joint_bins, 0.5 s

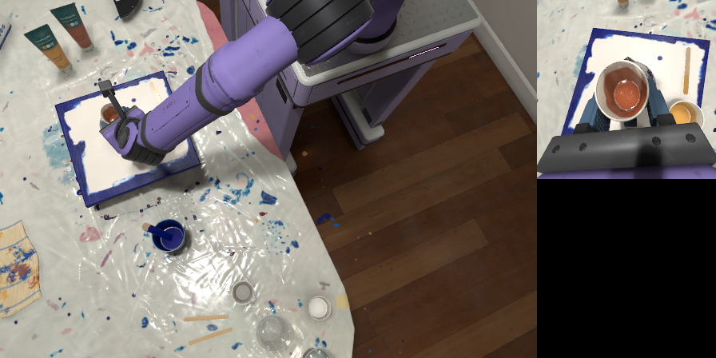R joints 51 57 -32 97 -40 38 -57, 282 -740 207, -71 -26 -65, -34 94 -1, 45. Camera 739 -619 991, -24 18 -95, 40 91 7

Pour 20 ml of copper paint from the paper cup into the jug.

128 128 128 128 128 128 128 117
